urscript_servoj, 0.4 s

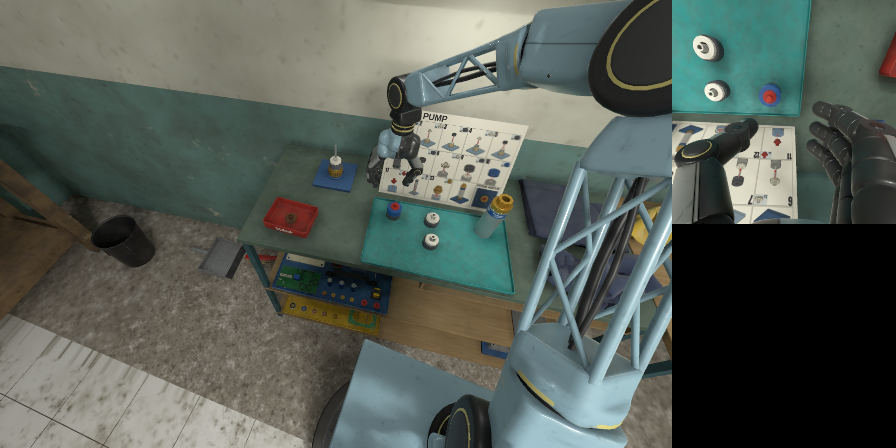R joints -2 35 35 98 -24 54 -51, 665 308 170, 1 0 -100, -13 99 0, 69, tips 0 -47 176, 30 45 178, 0 45 178, -30 45 178. Torso joints 470. Camera 8 231 792, 55 22 -81, 37 -93 0
servoj([-0.0321, 0.6037, 0.6096, 1.7129, -0.4190, 0.9504, -0.8934])
rq_move(139)
set_thumb([0.000, -0.047, 0.176])
set_index([0.030, 0.045, 0.178])
set_middle([0.000, 0.045, 0.178])
set_ring([-0.030, 0.045, 0.178])
set_torso([0.470])

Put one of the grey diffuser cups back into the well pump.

servoj([0.1773, 0.4868, 0.6475, 1.9606, -0.4013, 0.8239, -1.0191])
rq_move(138)
set_thumb([0.000, -0.048, 0.176])
